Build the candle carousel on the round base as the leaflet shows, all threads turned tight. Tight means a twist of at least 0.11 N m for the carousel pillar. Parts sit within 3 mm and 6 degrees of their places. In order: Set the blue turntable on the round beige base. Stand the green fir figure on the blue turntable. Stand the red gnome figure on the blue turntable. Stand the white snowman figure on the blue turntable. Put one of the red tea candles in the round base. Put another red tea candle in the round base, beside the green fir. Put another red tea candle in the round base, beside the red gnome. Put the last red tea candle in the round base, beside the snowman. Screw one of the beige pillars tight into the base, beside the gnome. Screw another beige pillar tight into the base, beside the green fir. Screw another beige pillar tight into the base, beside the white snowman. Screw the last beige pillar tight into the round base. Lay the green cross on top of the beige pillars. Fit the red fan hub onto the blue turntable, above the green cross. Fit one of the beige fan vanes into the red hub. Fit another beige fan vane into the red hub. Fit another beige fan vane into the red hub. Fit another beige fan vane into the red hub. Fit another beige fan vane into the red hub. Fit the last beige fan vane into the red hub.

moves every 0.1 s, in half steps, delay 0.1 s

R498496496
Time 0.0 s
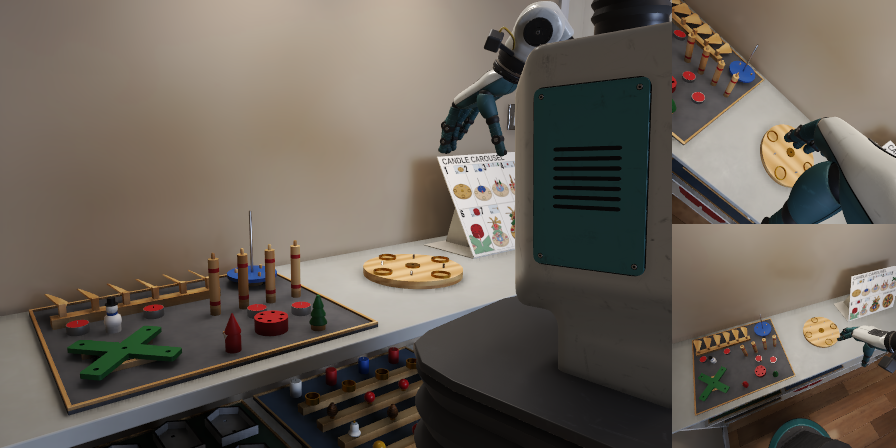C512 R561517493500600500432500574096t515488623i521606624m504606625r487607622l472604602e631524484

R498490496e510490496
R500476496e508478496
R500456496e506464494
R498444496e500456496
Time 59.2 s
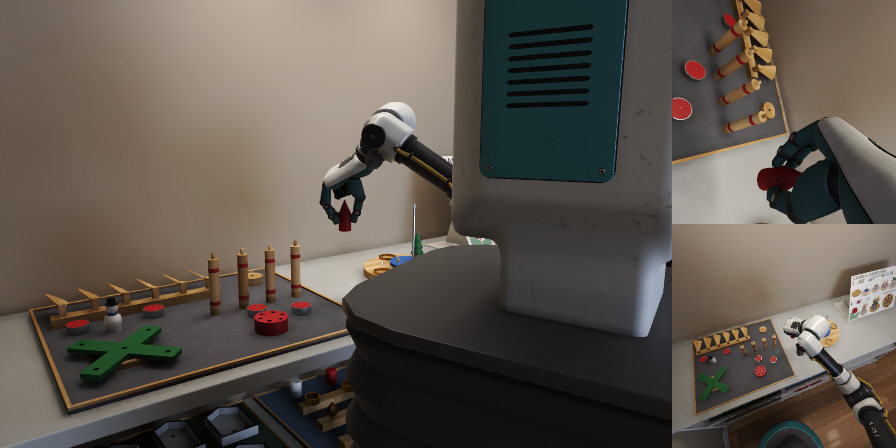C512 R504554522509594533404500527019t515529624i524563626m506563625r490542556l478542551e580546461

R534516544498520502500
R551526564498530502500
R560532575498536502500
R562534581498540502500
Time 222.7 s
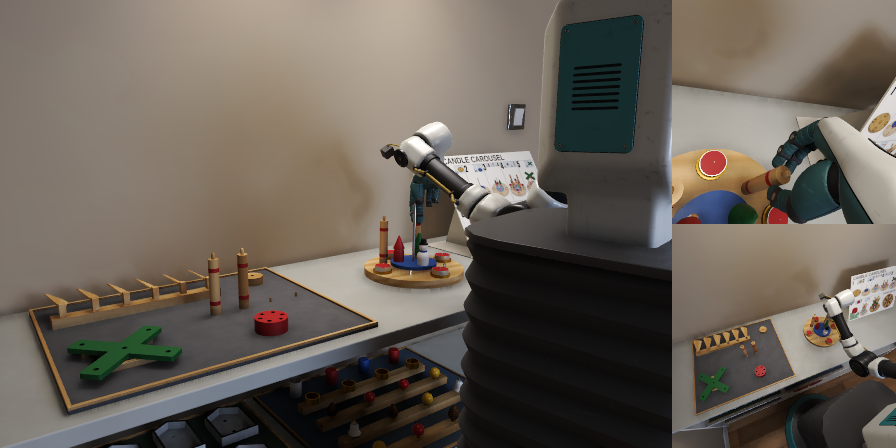C512 R552567585499600498506503600018t515530624i524564625m506563625r491540559l479539553e593555503

R498496498502384504500
R500496496502382504500r500500501l500500501
R500494496502380504500r500500502l500500503
R500496496502378504500t500505500i500495500m500496500r499500507l500500506
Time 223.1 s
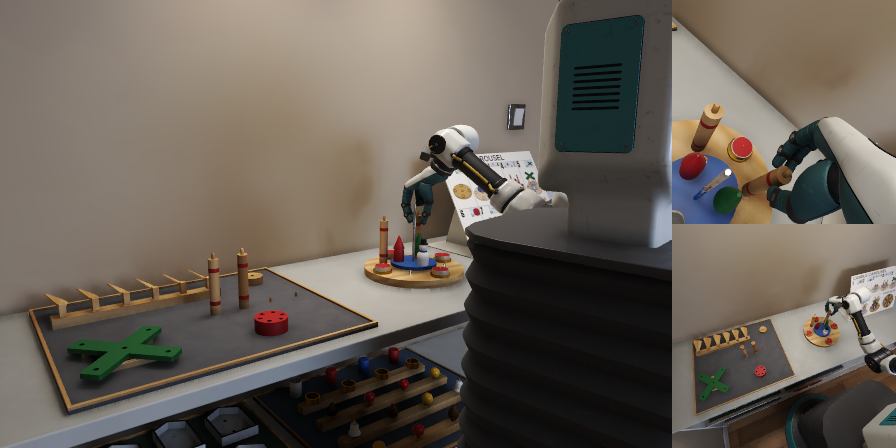C512 R552567585499600498425501567019t515530624i524564625m506564625r491540559l478539554e611555513

R500496498500376504500
R500494498500384504500t500505500i500497500m500499500r500500504
R498494498500424504500t500502499m500499499
R500492496500466504500t500506498i499496499m500497499r500500499l501500499
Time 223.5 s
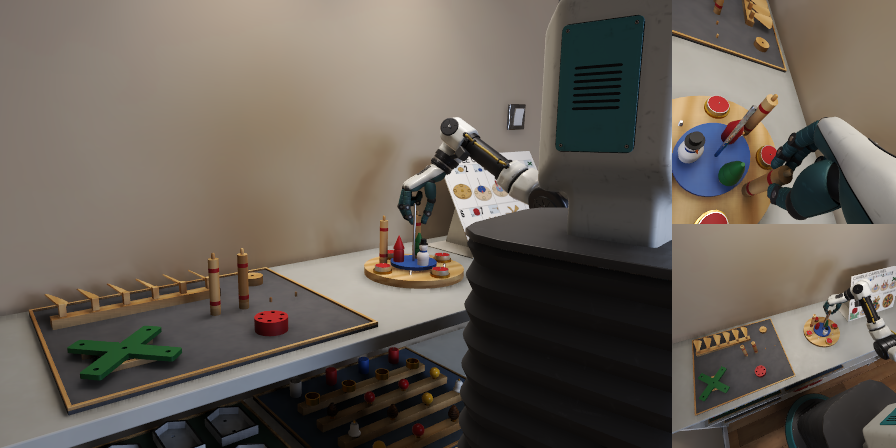C512 R552567585500600499400499491014t515533625i524562626m506562625r490540566l478539559e614544526

R500494496t500509497i499495498m500496499r500500497l501500497
Rt499507498i499497499m500498500
Ri499497499m500497499r500500497l501500497
R500496498498526498500r500500497
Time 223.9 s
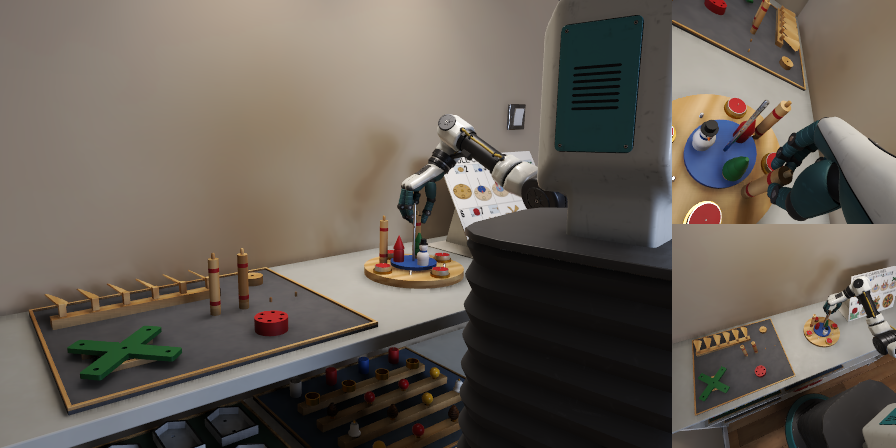C512 R552567585498600498403498476013t516533624i524561625m506561625r490540563l479539557e613541528

R500496496498570498500l500500498
R500496496498604498500
R500496494500620498500t501507498i500496499r500501498l500501498
R500496496500620498500t502508498
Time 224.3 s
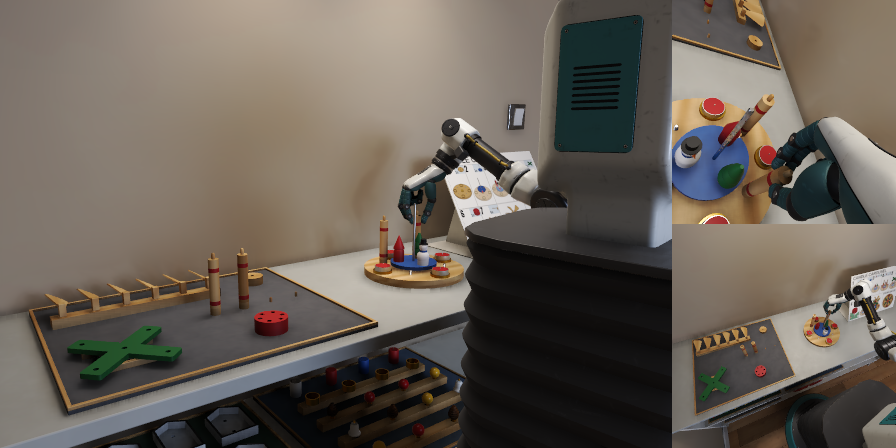C512 R552567585499600498401499515013t514533624i524561626m507561625r490540561l479539555e617547523

R498496496498620498500i499495499m499496499r500501498l500501498
R498496496498618498500t502509498m499495498r500501498l500501498
R498496496498616496500i499495498
R500496496498618494500m500496498r499501498
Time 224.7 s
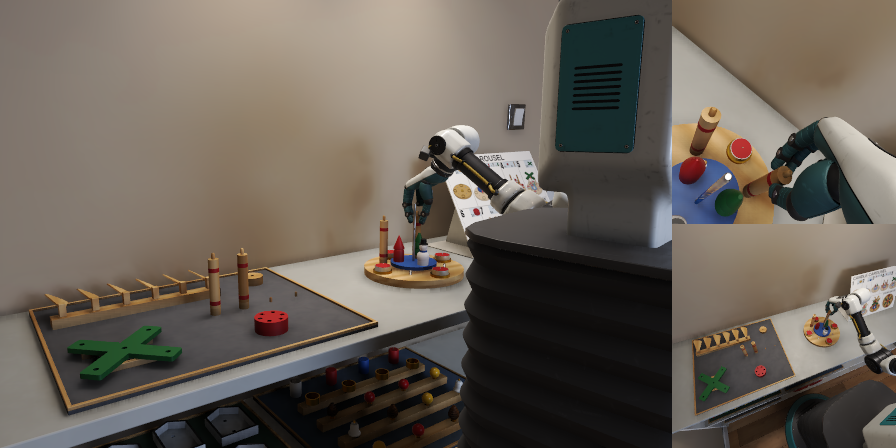C512 R552567585497600498443501582013t514533624i524560626m506561625r490541558l479541552e607556509

R500496498498620494500l500501499
R498496498498620494500
R498496498498622496500
R500494498500588496500t501506498i499497499m500498499r500501500
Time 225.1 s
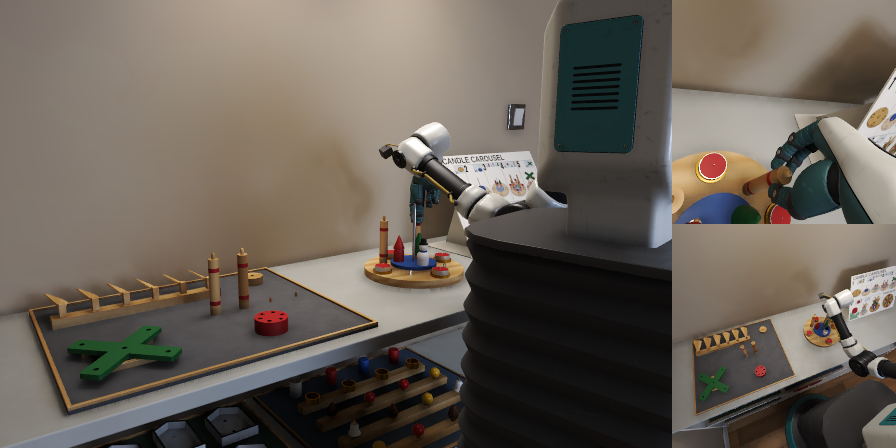C512 R552567585498600497521503598012t515533625i524560625m506561625r490542556l478542551e588553502

R500496496500502498500t500501500i500499500m500499500r501500500
R502496496500424500500t500498500i500502500m500502500r500499500
R504496496502386502500t501497500i500504500m500504500r500499500
R502496498504378502500m500503500
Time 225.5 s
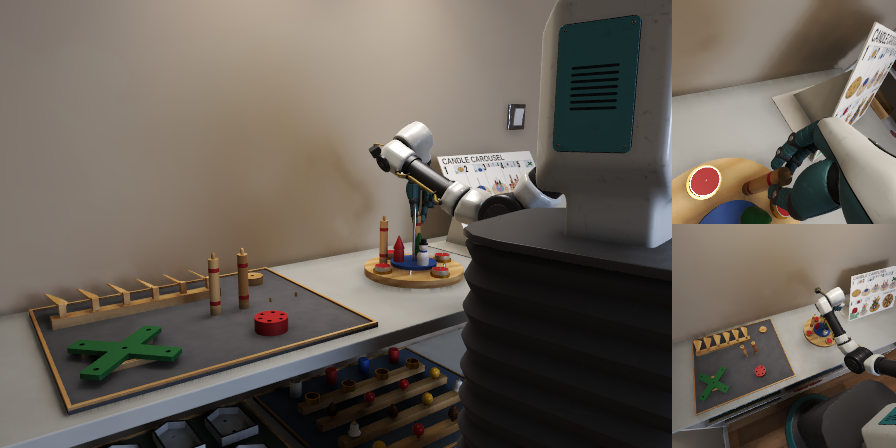C512 R551567585498600497534503594015t515532625i524561625m506561625r490542556l478542551e585552502

R500496498504380502500m500501500
R498496498502382504500t500499500r500500502l500499501
R498496496500382504500r500498503l501498505
R500496496500382504500r500499506l500499503
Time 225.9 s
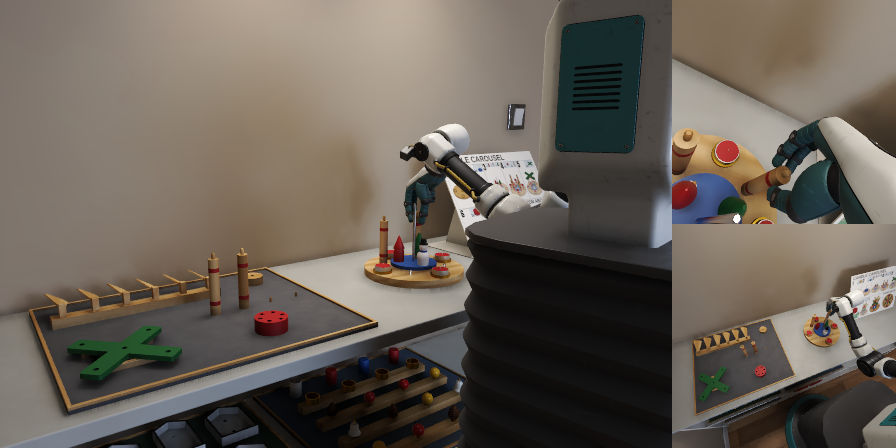C512 R552567585499600498455501589019t515530625i524564625m506564625r490541557l478542551e603557507

R500496498502380504500r500500504l501499505
R500496498502378504500t500506500i499495500m500496500r500500506l501499505
R500496498500378504500
R500494498500398504500t500506500i500495500m500496500r500500503l500499502
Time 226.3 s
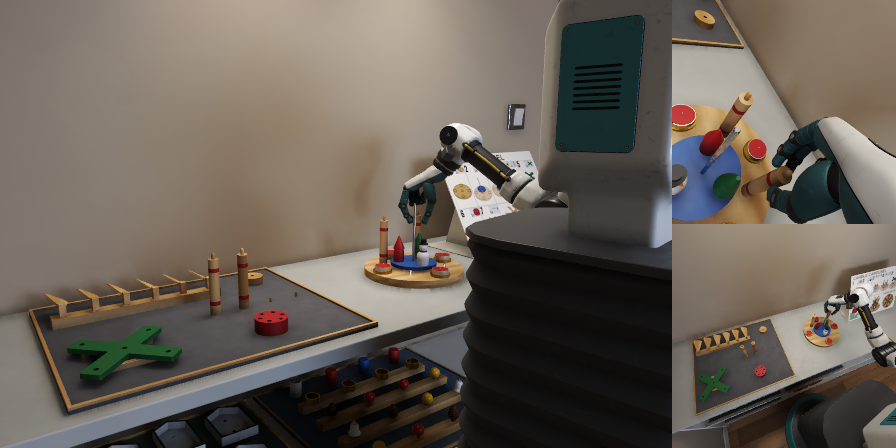C512 R552567585500600499404500529018t515530625i524563625m506563625r490540563l479540557e616550520

R500494496498478502500t500503499i500499500m500500499
R500494496498562500500t500507498i499497499m500498499r500501499l500500499
R502496494498610500500t500510496i499496498r500500497l501500497
R500494494498620500500m500497499
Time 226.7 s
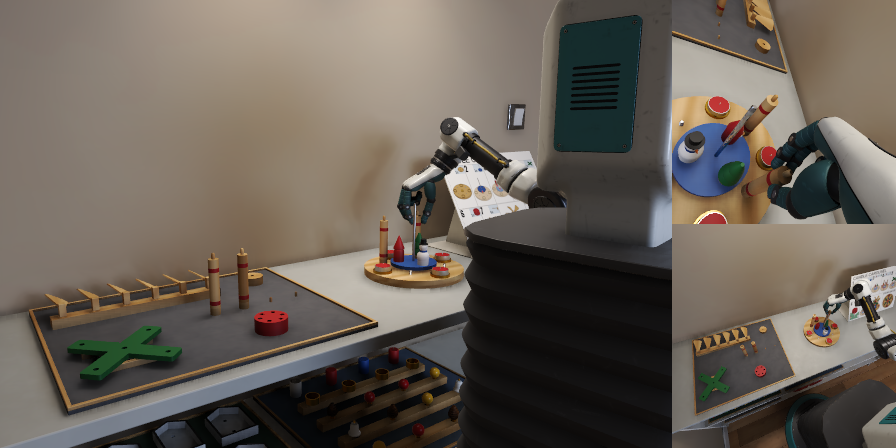C512 R552567585500600498400500508014t514533625i524561626m506561625r490540566l479539559e616546524

R498494496498620498500t502509497i499494498m500494498r500500497l501500497
R496496498498618498500t503508498r500500497
R498496498500616496500r500500497l500500498
R498494496498616496500t502509498r500500497l500500498
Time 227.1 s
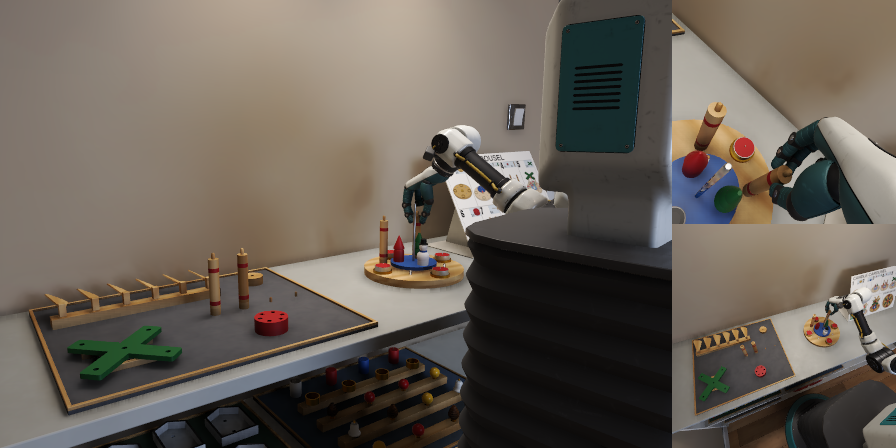C512 R552567585498600497437501578012t514534624i524561625m506561625r490540562l479539556e609556510

R498494496498620496500
R498496498498620496500m500496499r500501497l500501498
R498496498498622494500
R498494498498612494500t502508498i499496499m500497499
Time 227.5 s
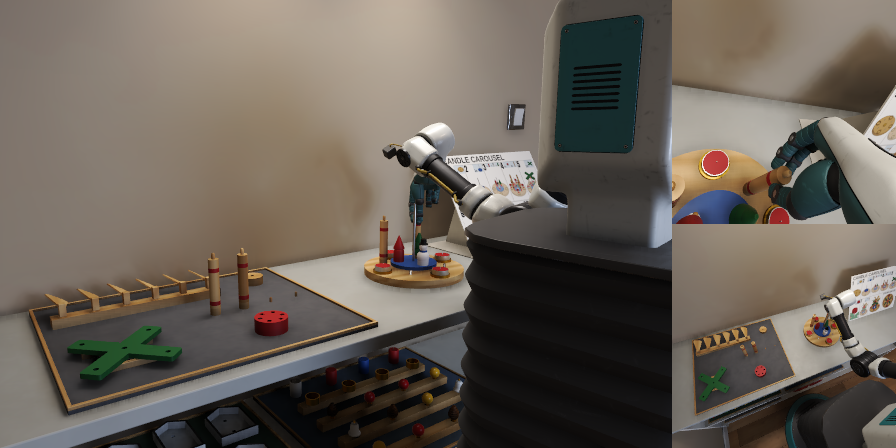C512 R552567585497600497513503599012t515533624i524561625m506560625r491540559l479539553e590554502

R498494496500540496500t501503499i500499499m500499499r500500501
R500496496502450500500t500499500i500501500m500501500l500499501
R502496496502394502500t500497500i500503500m500503500r500499501
R504496496502380502500i500503500m500503500
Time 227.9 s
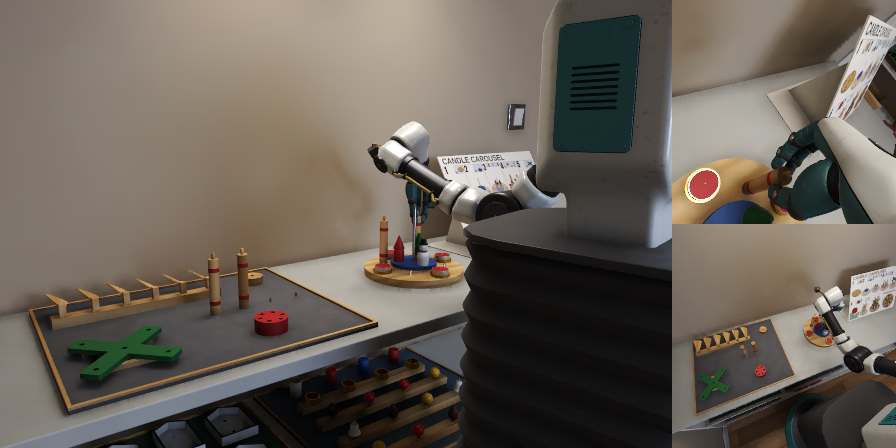C512 R551567585498600498541503591014t515532625i524561625m506561625r491541558l479540553e584551503

R502496498504380502500i500502500
R498496498504382502500t500499500
R498496498502382502500t500499500r500500501l500500501
R500496498500382504500r500500503l500500503
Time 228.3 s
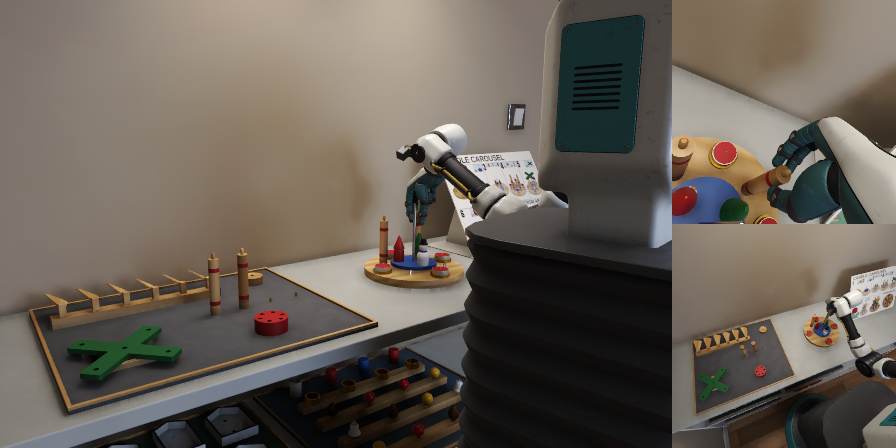C512 R552567585499600499462501593019t514530625i524564625m506564625r491540559l479539553e601557505

R500496498500382504500r500500504
R500496498500380504500t501503500i500498500m500498500r499501506l501500505
R500496498500378504500t501506500i500495500m500495500
R500494498500380504500
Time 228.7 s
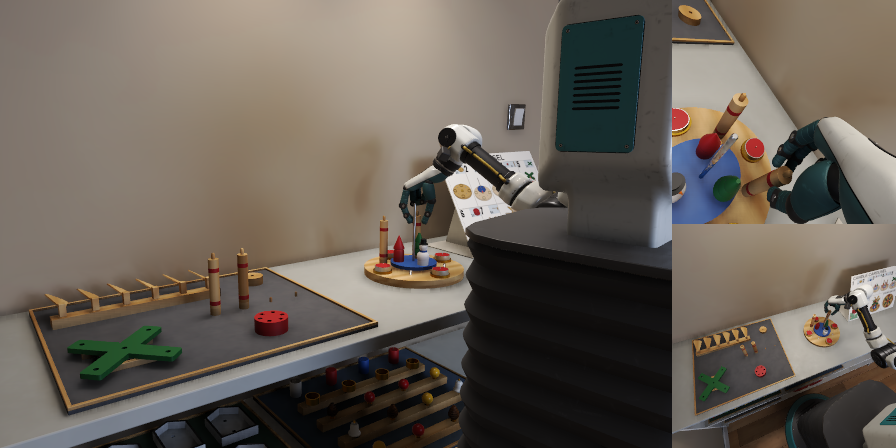C512 R552567585500600499411500546020t514529625i524564625m506564625r491540562l478539556e616551519

R500492498500412504500t500501500i500495500m501500500r500500501l500500501
R500494496500454504500t500504498i499498499m500499499
Rt500509497i499497499m500497499r500500498l500500498
Rt500509498i499499499r500500497
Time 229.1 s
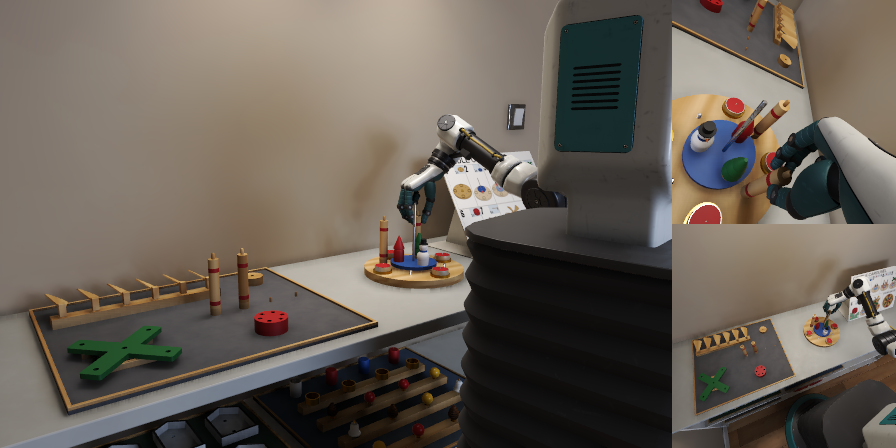C512 R552567585499600498403498477014t516532625i524560626m507562625r490540566l479539560e613542528

Ri499498499m500497499r500500497l501500497
R500494498498514500500t500507498r500500497l501501497
R500496498498556498500t500506498i500497499r500500497
R500496496498596496500i500497499r500500497l500500498
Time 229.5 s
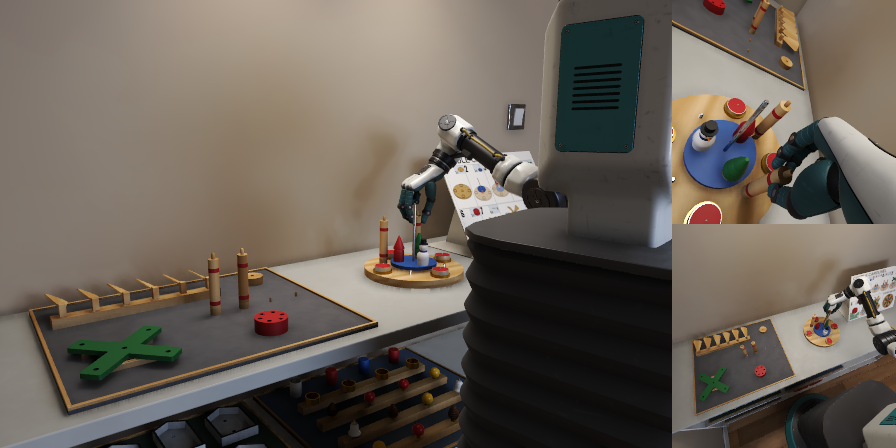C512 R552567585498600498402498479013t515533625i524561625m506562626r490540562l479539556e613542528

R500496494500618498500t500507498r500501498l500501498
R498496494500622498500i499496499m500496498r500501498
R498496496498620498500t501508498m500495498r500501498l500501498
R498496498498618498500t502509498r500501498
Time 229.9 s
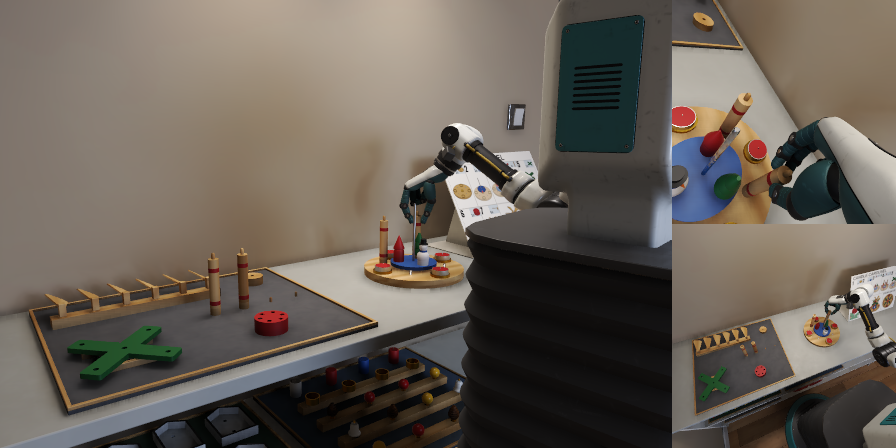C512 R552567585498600498413500549013t514534624i524561625m507562625r490541559l479541554e616552517

R498496498498616496500r500501498l500501498
R500496496498616494500
R498496496498618494500r500501498
R498496496500620494500
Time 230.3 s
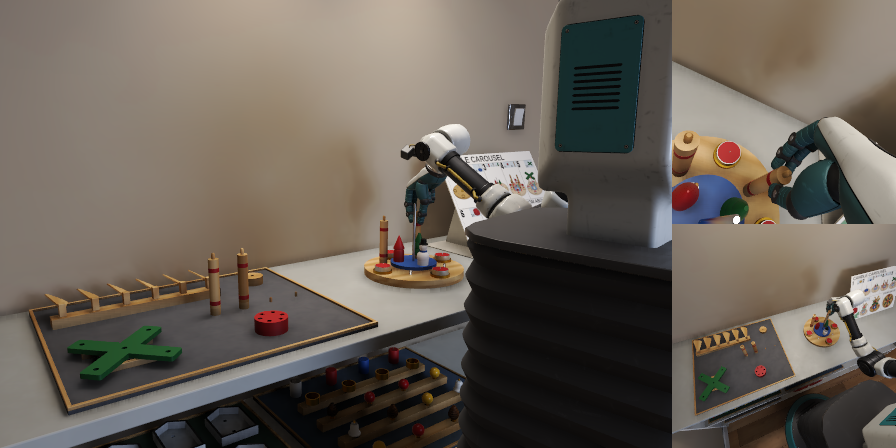C512 R552567585497600497474502597013t515533625i524561625m507561625r490542557l478542551e598556505

R498496498498620494500
R498496498498606496500t501507498i499497499m499497499
R500496498500530498500t500502500i500499500m500499500
R502496496502444500500t500499500i500501500m500501500
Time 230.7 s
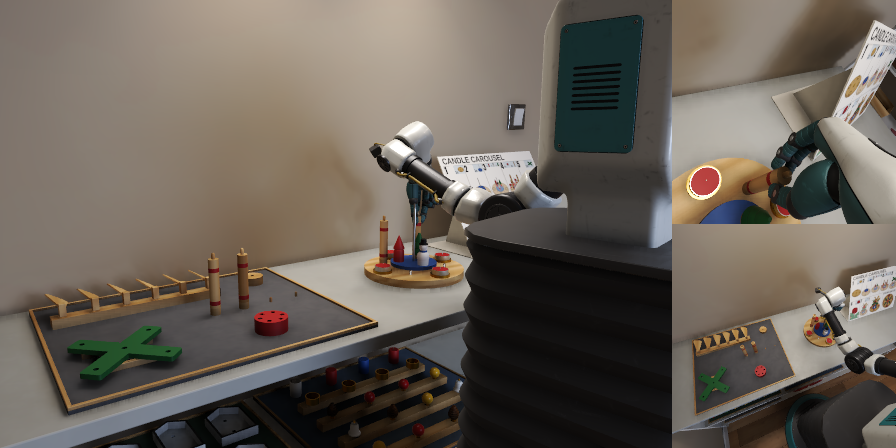C512 R551567585497600498551503586013t514533625i524561625m506561625r490543556l478542551e582549504

R504496496502392500500t501497500i500504500m501503500
R502496496502380502500m500504500
R500496498502378502500
R498496498504380502500t500498500i501500500m500501500r500498502l500499502
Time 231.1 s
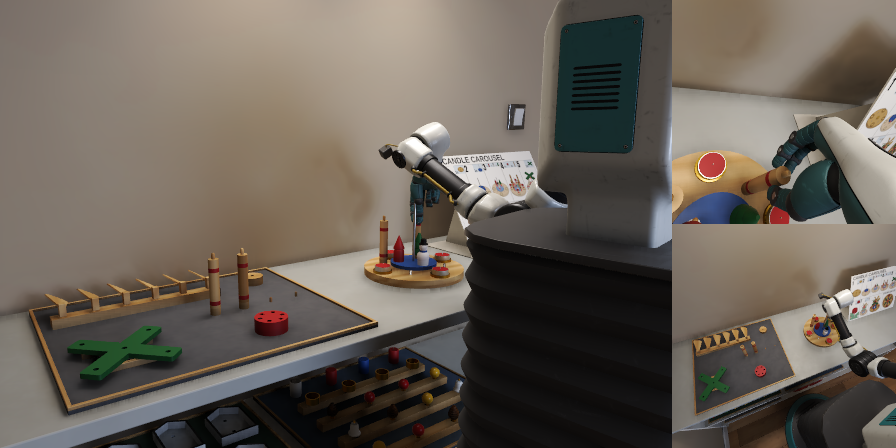C512 R552567585498600498500502600019t515530625i524564625m507564625r490543556l478542551e592555502

R500496498502382504500t500499500i500499500m500499500r500499504l500499503
R500496496502382504500m500499500l501497504
R500496496500380504500i499500500r500499506l501499505
R500496496500380504500t500505500i500497500m500496500r500499507l501499506
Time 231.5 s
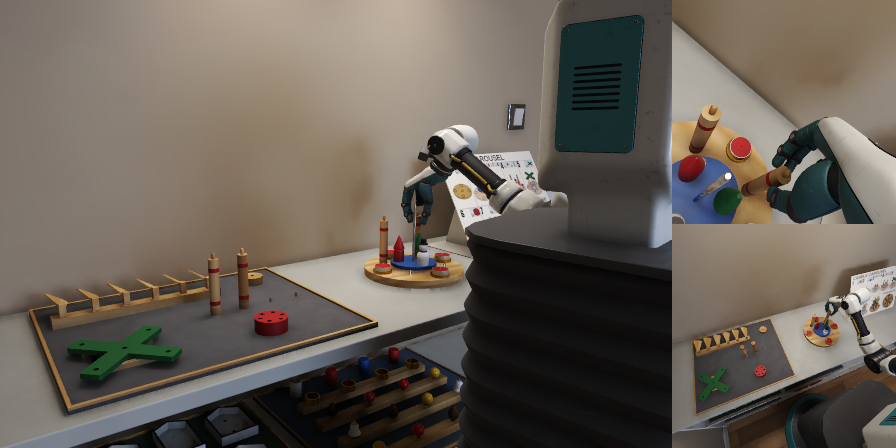C512 R552567585499600498428501569020t515529625i524564625m507564625r490541559l478540554e611555512

R500494498500378504500t500507500i500496500m500495500l500500504
R500494498500384504500i500495500m500497500
R500494498500452504500t500502499i500499500
R500494496498540502500t500507497i499498499m500497498r500500499l500500499
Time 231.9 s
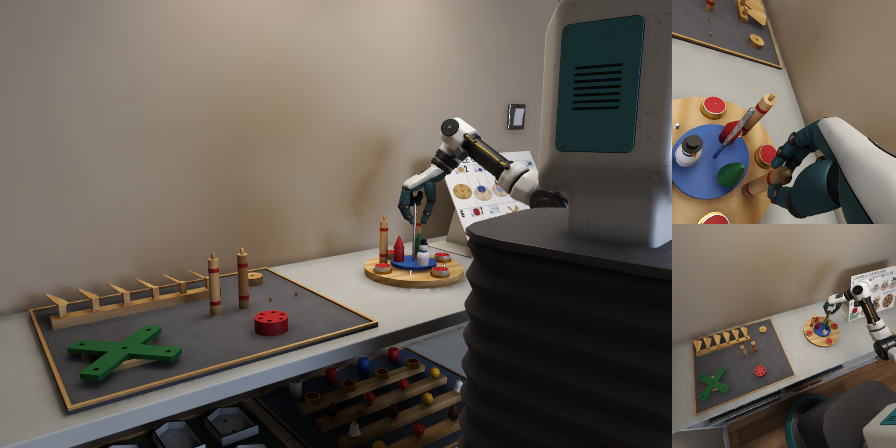C512 R552567585500600498400500495014t515533625i524561626m507562626r490540566l479539560e615545526

R502496496498602500500t500510497i499497499m499496498r500500497l501500497
R500494494498620498500t501508498
R498494496500620498500t502508498r500500497l501500497
R496494496500618498500t502508498i499495498m500494498r500500497
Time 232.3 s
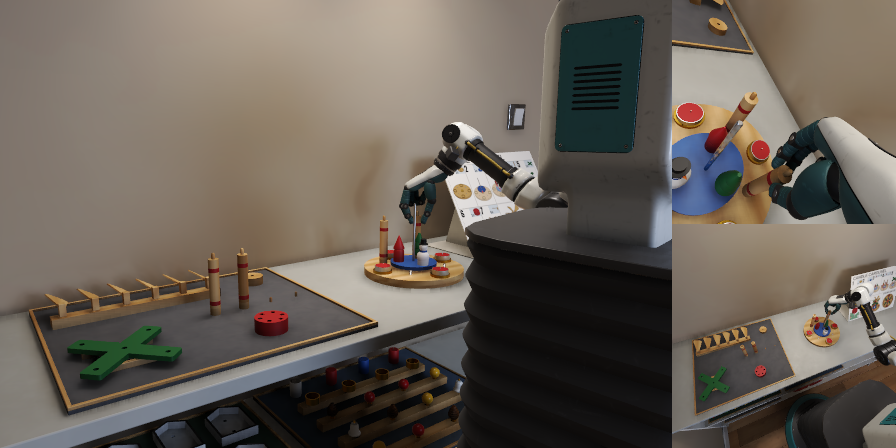C512 R552567585499600498405499531013t514534624i524562626m506562626r490540564l479539558e617551518

R498496498498618498500l500500498
R498496498498616496500m500495498r500500497l500500498
R498496498498618494500t501509497m500496498l500500498
R498494496498622494500r499500497l500501498
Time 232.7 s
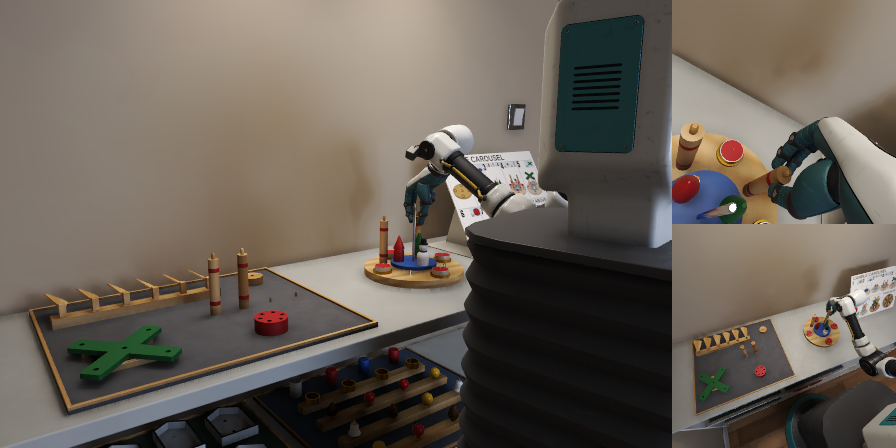C512 R552567585497600497466502594012t515533625i524561625m506561625r491540561l479539555e601557505

R498494496498622496500
R498494498498622496500l500500499
R498494498500564496500t501504499i500498500m500498500
R500494498502474498500t501500500i500501500m500501500r501500501l500499501
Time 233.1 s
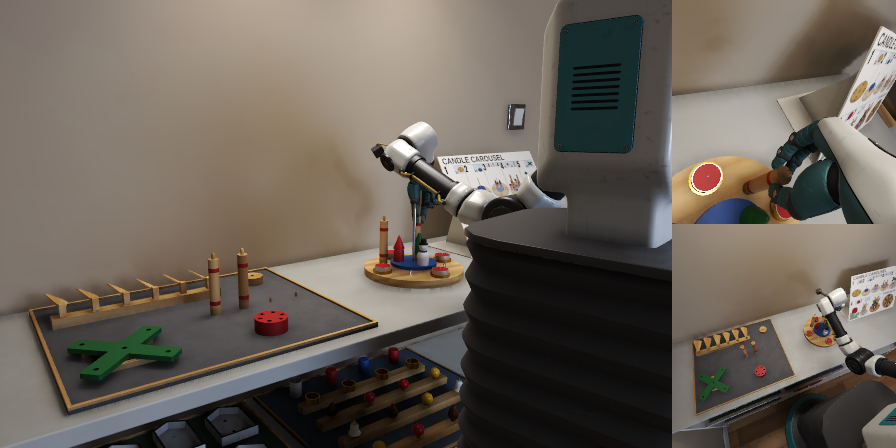C512 R551567585497600497547504588013t514533624i524561625m506561625r490540558l479540553e583550503

R502494496502406500500t501498500i500503500m500502500
R504496496502382502500t500498500i500503500m500503500
R502496498504378502500i500502500m500502500
R500496498502380504500
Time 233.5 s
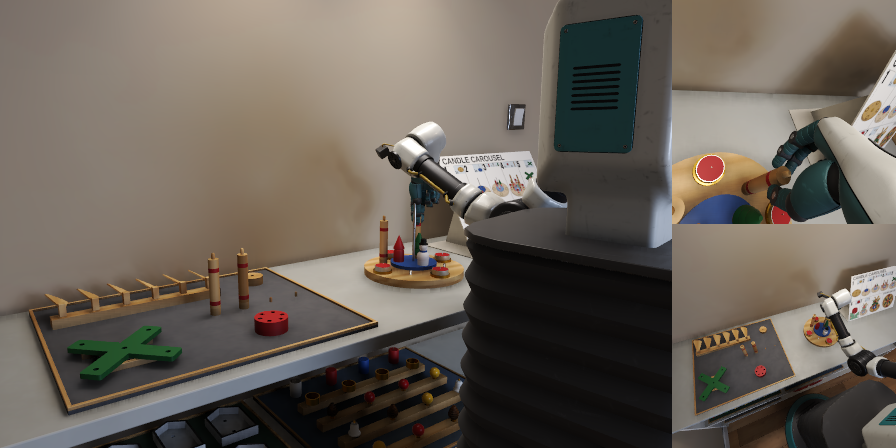C512 R552567585499600498508503600017t515531625i524564625m506563625r491540559l478539553e590554502

R498496498502382504500t500498500i500499500r499500502l501500501
R498496498502382504500l500500503
R500496496502382504500t500499500i500499500l500500503
R500496496500380504500i500501500r500500502l500500503
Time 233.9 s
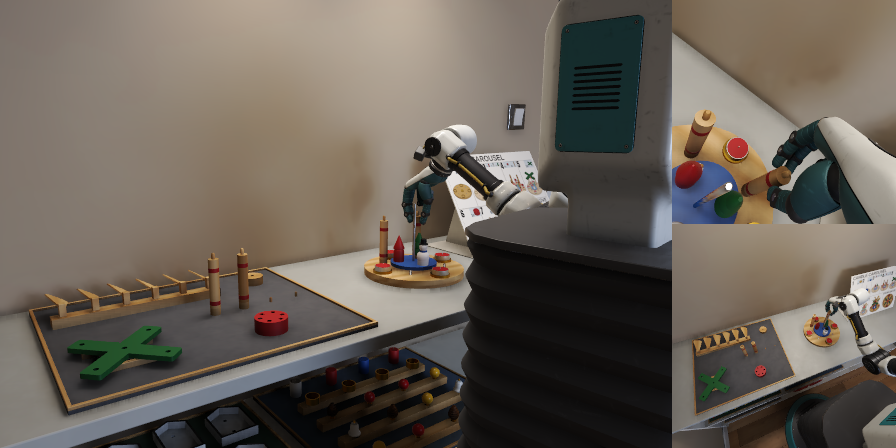C512 R552567585499600498434501575019t515529625i524564625m506564625r490540560l479539555e609555511

R500496498500380504500t500506500i500495500m500495500r500500505l501500504
R500496498500376504500i500495500
R500494498500396504500t500506500i500495500m500495500
R500494496500440504500t500503499i499499499m500499499
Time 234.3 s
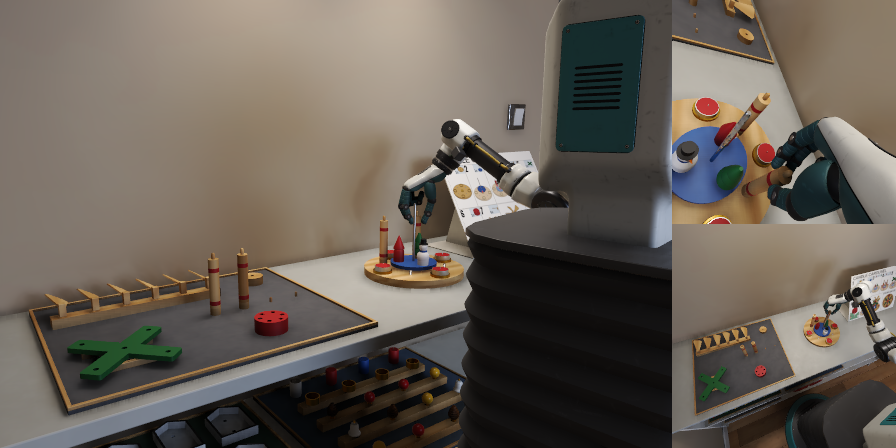C512 R552567585500600498400500502014t515532625i524561626m506561626r490540565l479539559e615546525

Rt501508497i499497498m500498498r500501498l500500498
R502494496t501510496i499496498m500497498r500500497
Rt500509497r500500497l501500497
R500494496500506500500t500509498i499495499m500495499r500500497
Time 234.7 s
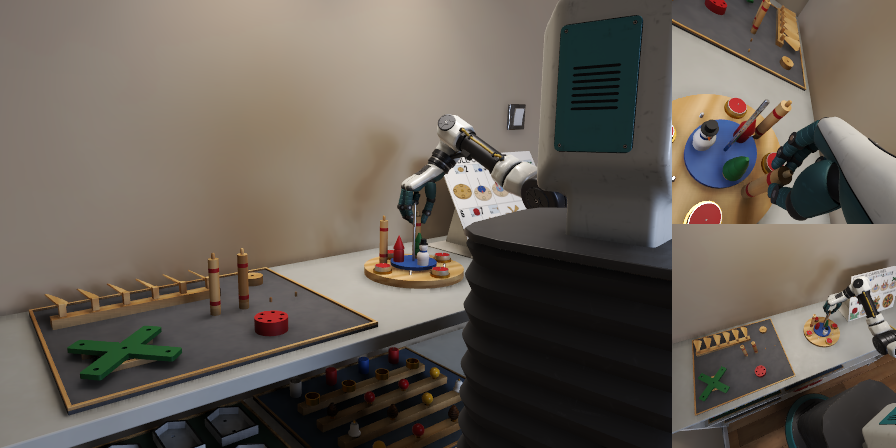C512 R552567585498600498403498476013t515533624i524561625m506561625r490540565l479539559e613541528

R500494496500542498500m500495498r500500497l501501497
R500494496498586498500r500500497
R500496496498614498500
R500496496498620498500t501509497r500501497l500500498
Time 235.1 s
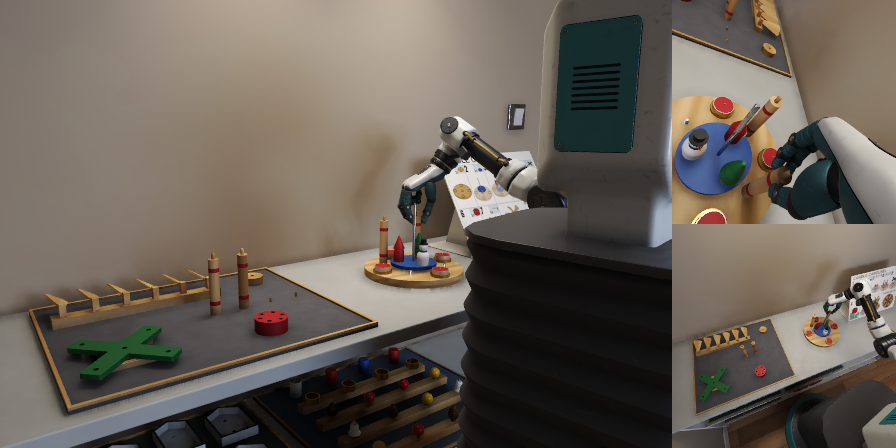C512 R552567585499600498400499503012t514533625i524561625m506561625r490540560l479540555e616546525

R498496496500620498500
R498496496500618498500
R498494498498618496500r500501498l500501498
R500494498498616496500
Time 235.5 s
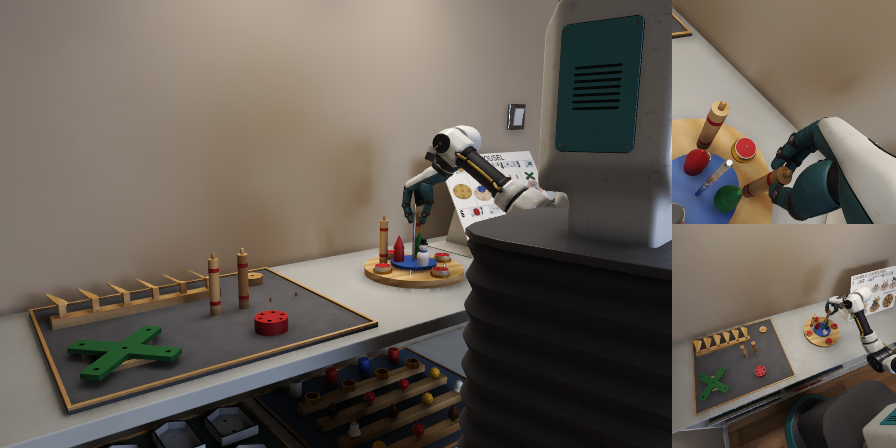C512 R552567585498600498434500575012t514533624i524560625m506561625r490541558l479540553e610556511

R500496498498616496500
R500496496498620494500r499501499l500501499
R498494496498622494500
R498494498498618494500t501508498i499496499m500496499
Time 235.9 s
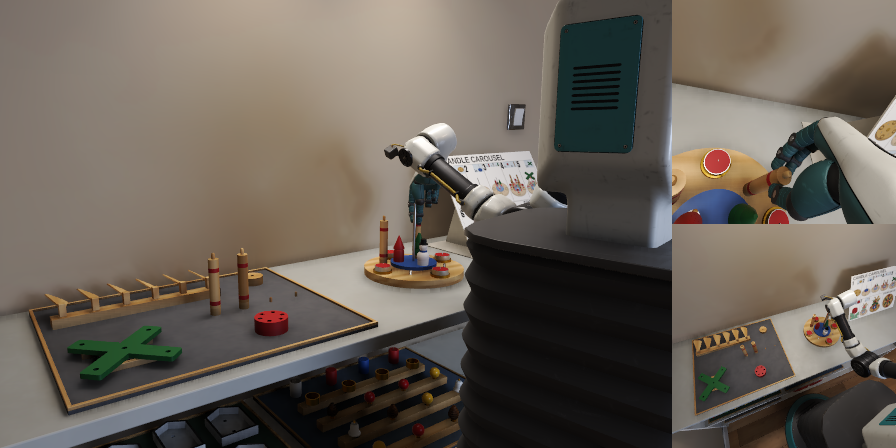C512 R552567585497600497509503600012t515533624i524560625m506561625r490542556l479541551e591554502

R500494498500554496500t501504499i500498499m500498499
R502494496502466500500t500499500i500501500m500501500r501499500l500499500
R504496496502402502500t500498500i500503500m500503500
R504496496502380502500t500497500i500503500m500503500
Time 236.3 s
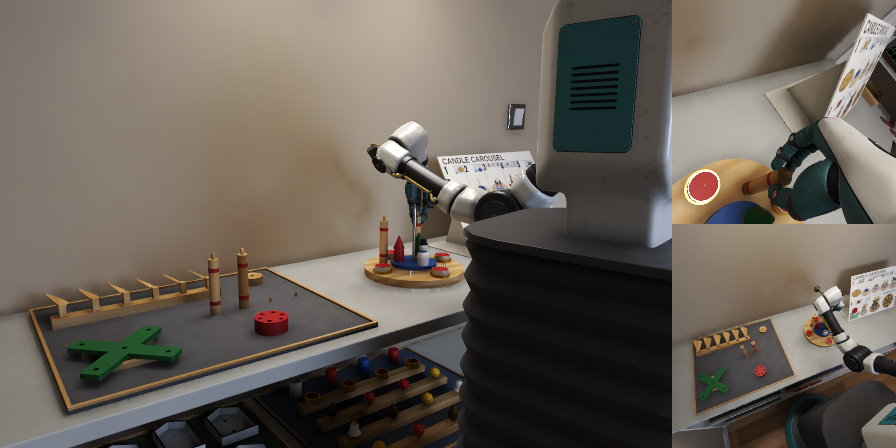C512 R551567585498600498544503590014t515532625i524561625m506561625r490542556l478542551e583550503

R502496498502380502500
R498496498502380504500
R498496498502380504500
R498496496502382504500r500500501l501500501
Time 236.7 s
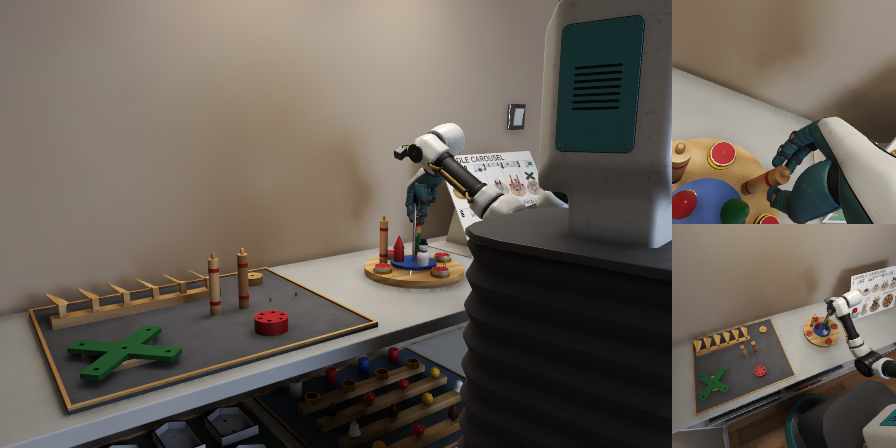C512 R552567585499600498466502594020t515529625i524564625m506564625r491541556l478541551e600556505

R500496496502382504500r499500504
R500496496500380504500r499501505l501499505
R500494498500378504500t500506500i500495500m500495500r499499509l500498508
R500494498500378506500r500499507
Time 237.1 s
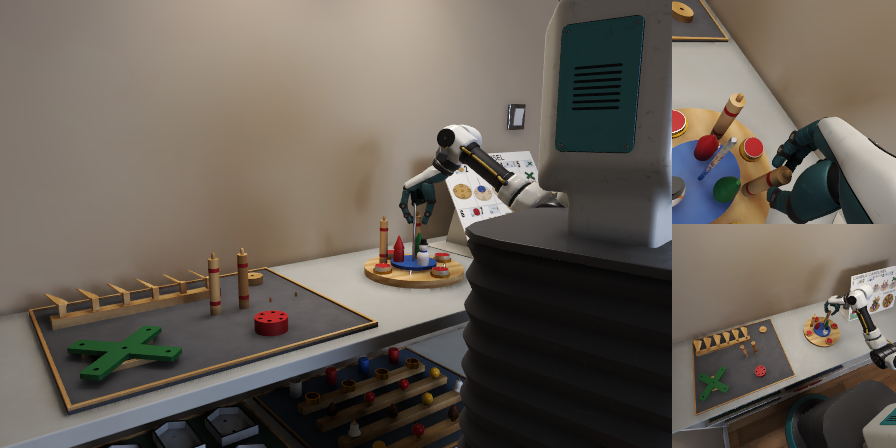C512 R552567585500600498409501541020t515529625i524564625m506564625r490541559l479540553e615551518

Rt500506500i500495500m500498500
R500494496498516502500t500502499i499498499m500499499
R502496496498588500500t500507498i499497499m500498499r500500499l501501499
R502496494498618500500t500509497i499496499m500497499r500500497l501500497
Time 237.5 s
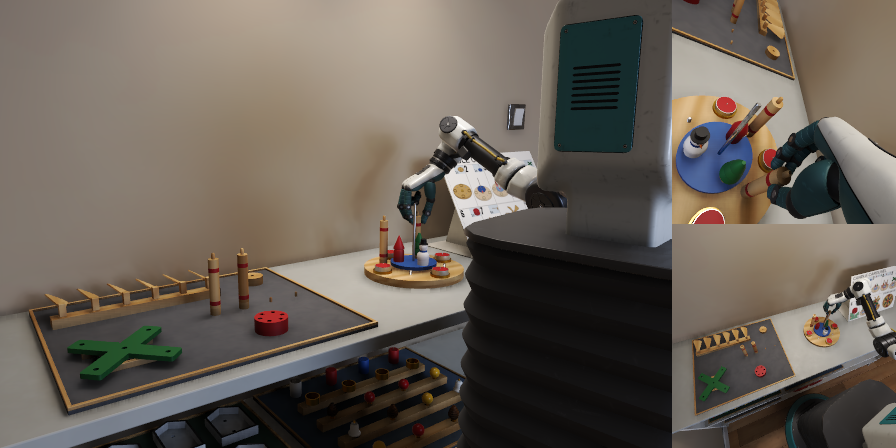C512 R552567585499600498400499497014t515532625i524561626m506561625r490540566l478539560e615545526

R500496496500620498500t502509497m500496498l501500497
R498496496498618498500i499495498m500495498r500500497l501500497
R496496496498616496500i499494498m500494498r500500497l501501497
R498496498498616496500i499495498m500495498
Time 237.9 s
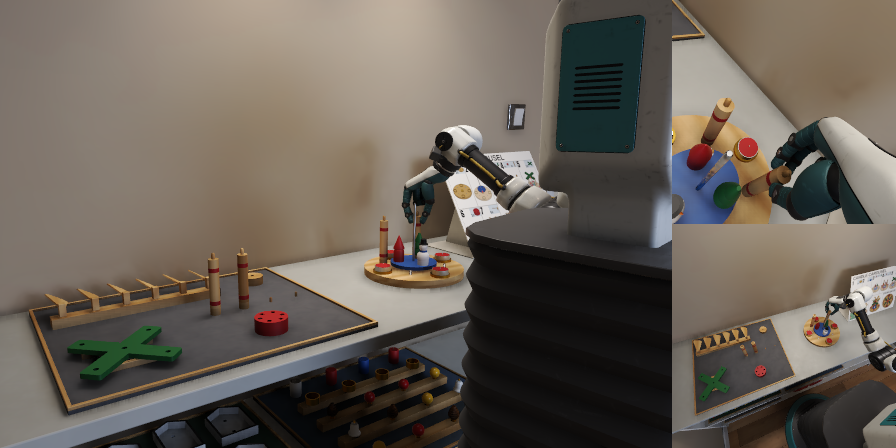C512 R552567585498600498429500570013t514534624i524561626m506562625r490540563l479539556e611555512

R498496496498618496500r500500497l500500498
R498496496498620496500l500500498
R498496496498620494500r500501497l500500498
R498496498498620494500
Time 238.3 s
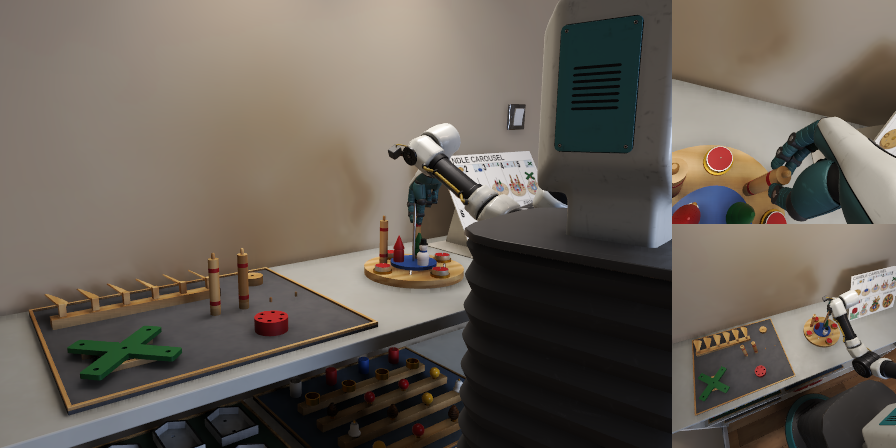C512 R552567585497600497501503600012t515533624i524561625m507561625r490540560l479540553e592555502

R498494498500588494500t501505498i499498499m500498499r500500499
R500494498500504498500t500501500i500499500m500499500r500499501l500500501
R500494496500424500500t500499500i500502500m500502500
R504494496502384502500t500498500i500503500m500503500r500500501
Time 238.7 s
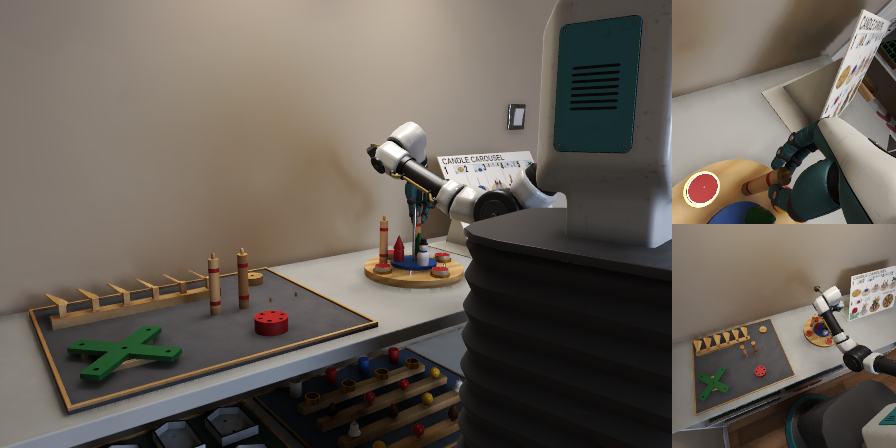C512 R551567585498600498550503587014t514532624i524561625m507561625r490540558l479540552e582549503

R502496496504378502500
R500496498504380504500t500499500i500501500
R498498498502382504500
R500496498502384504500r500500502l500500501
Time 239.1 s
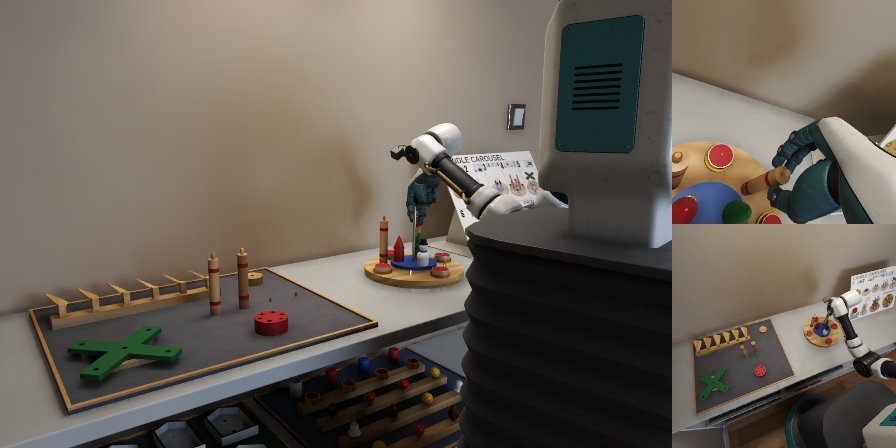C512 R552567585499600498473501596018t515530624i524564625m507564625r491540559l479540553e598556504

R500496496500384502500l500499503
R500496496500380504500l500499504
R500496498500378504500t500505500i500495500m500495500r499500505l500500505
R500494498500378504500
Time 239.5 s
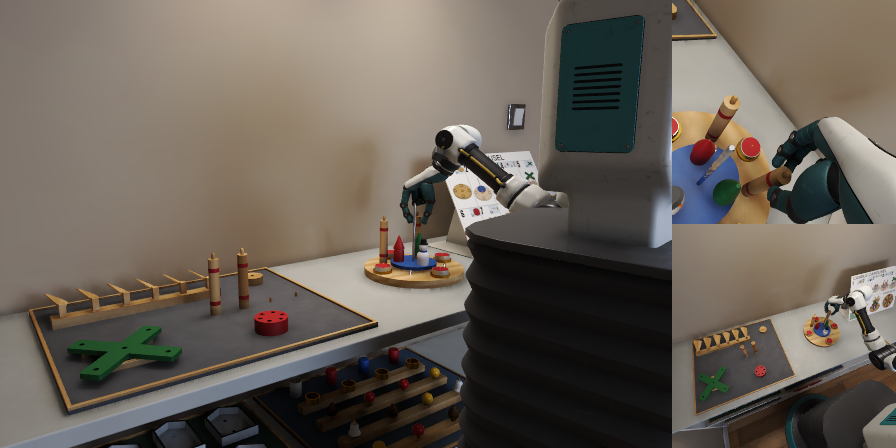C512 R552567585500600498412501547019t515530624i524564625m507564625r491540561l479539556e615552517

R500494498500390504500t500505500i499495500m499500500r500500504
R500494496500428504500t500502499i499498499m500499499r500500501
Rt501507497i499497498m500497498r500500498l501500498
R500494498500494502500t500509497i499496498m500496498r500500497
